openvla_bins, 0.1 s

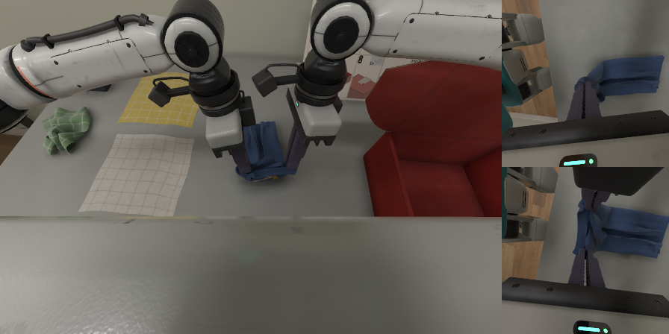R 90 -13 442, -4 59 80, -9 -80 59, 5. L -14 -3 435, 19 56 81, -9 -81 58, 3. Base. Head 0 62. Camera 515, 0 -47 -88

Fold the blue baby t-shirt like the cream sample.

128 128 128 128 128 128 14 128 128 128 128 128 128 0 128 128 128 128 128
